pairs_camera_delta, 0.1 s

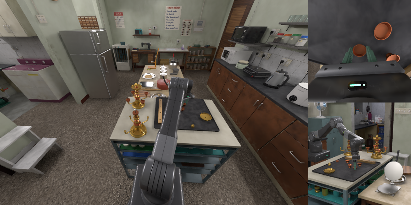R 303 15 1039, 0 79 61, -90 27 -35, 40. Base. Camera 679, 0 -79 -61

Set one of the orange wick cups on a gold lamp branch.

position x=+1 y=+0 z=+0 grip=-10
